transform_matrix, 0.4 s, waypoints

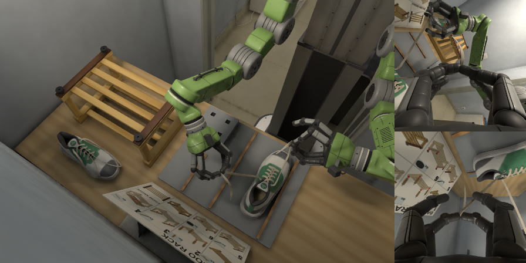R 618 -88 239, 31 68 -67, -94 31 -12, 42, tips 18 -27 140, 18 31 147, -18 7 132, -18 -7 132. L 449 45 331, 9 -97 -24, -39 -25 88, 0, tips 17 4 129, 18 -5 132, -18 -31 147, -18 38 146. Base. Camera 878 60 1024, -38 -31 -87, -57 82 -4
right matrix: -0.132 -0.942 0.308 0.618 -0.665 0.315 0.677 -0.088 -0.735 -0.115 -0.669 0.239; gripper: 0.042; thumb: 0.018 -0.027 0.140; index: 0.018 0.031 0.147; middle: -0.018 0.007 0.132; ring: -0.018 -0.007 0.132
left matrix: 0.914 -0.395 0.089 0.449 -0.014 -0.251 -0.968 0.045 0.404 0.884 -0.235 0.331; gripper: 0.000; thumb: 0.017 0.004 0.129; index: 0.018 -0.005 0.132; middle: -0.018 -0.031 0.147; ring: -0.018 0.038 0.146
base: 0.000 0.000 0.000

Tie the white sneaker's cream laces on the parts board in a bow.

right matrix: 0.132 -0.899 0.418 0.673 -0.540 0.288 0.791 -0.034 -0.832 -0.330 -0.447 0.218; index: 0.018 0.030 0.146; middle: -0.018 0.005 0.130; ring: -0.018 -0.005 0.130
left matrix: 0.851 -0.525 0.011 0.455 0.027 0.022 -0.999 -0.019 0.525 0.851 0.033 0.321; thumb: 0.018 -0.012 0.116; index: 0.018 0.024 0.107; ring: -0.018 0.037 0.146
